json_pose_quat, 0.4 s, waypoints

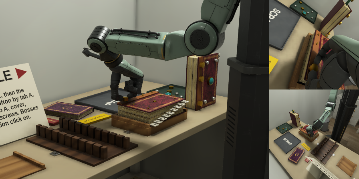R 431 290 91, 0 0 -100, 49 -87 0, 11, tips 23 35 129, 24 75 129, 8 54 75, -13 51 68. Base. Camera -1068 545 535, 95 -18 -26, -18 -98 1
{"arm": {"position": [0.431, 0.290, 0.091], "rotation": [0.000, -0.967, -0.256, 0.001], "gripper": 0.011, "thumb": [0.023, 0.035, 0.129], "index": [0.024, 0.075, 0.129], "middle": [0.008, 0.054, 0.075], "ring": [-0.013, 0.051, 0.068]}, "base": [0.000, 0.000, 0.000]}

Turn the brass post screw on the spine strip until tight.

{"arm": {"position": [0.433, 0.288, 0.091], "rotation": [0.002, -0.844, -0.537, -0.002], "gripper": 0.012, "index": [0.024, 0.077, 0.130], "middle": [0.008, 0.052, 0.082], "ring": [-0.013, 0.049, 0.074]}}
